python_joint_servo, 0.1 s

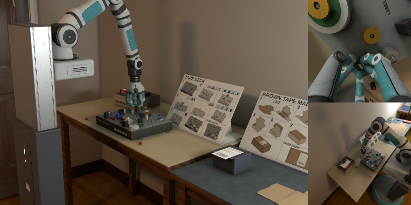R joints -8 52 111 -2 18 -83, 521 61 874, 1 -1 -100, -5 100 -1, 21, tips 0 -19 146, 14 -4 146, 11 15 145, -11 16 146, -17 -5 146. Torso joints 843. Base. Camera -733 -1685 1484, 60 75 -26, 78 -62 0
arm.servo_j([-0.136, 0.900, 1.929, -0.035, 0.307, -1.450])
arm.gripper.move(0.021)
arm.move_thumb(0.000, -0.019, 0.146)
arm.move_index(0.014, -0.004, 0.146)
arm.move_middle(0.011, 0.015, 0.145)
arm.move_ring(-0.011, 0.016, 0.146)
arm.move_little(-0.017, -0.005, 0.146)
torso.move(0.843)
base.move(0.000, 0.000, 0.000)

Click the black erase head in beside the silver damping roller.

arm.gripper.move(0.033)
arm.move_thumb(0.000, -0.025, 0.146)
arm.move_index(0.023, -0.007, 0.146)
arm.move_middle(0.015, 0.021, 0.145)
arm.move_ring(-0.015, 0.021, 0.146)
arm.move_little(-0.024, -0.008, 0.146)
